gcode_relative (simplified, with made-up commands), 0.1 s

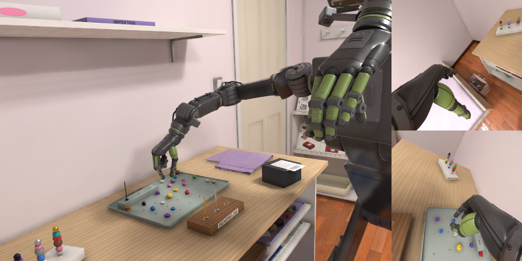R 517 -390 143, 3 11 -99, 99 -11 1, 6, tips 15 31 125, 15 62 126, 7 43 74, -10 40 66, -21 39 59. L 509 227 403, 0 0 -100, -100 0 0, 96, tips 15 12 123, 21 -106 124, 4 -106 125, -13 -107 122, -28 -104 102. Base. Camera 934 502 511, -51 -83 -22, -84 53 -7

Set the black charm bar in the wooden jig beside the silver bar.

T1 G91 G1 X15.6 Y-21.2 Z0.6 A-0.2 B0.3 C-4.9 S6.8
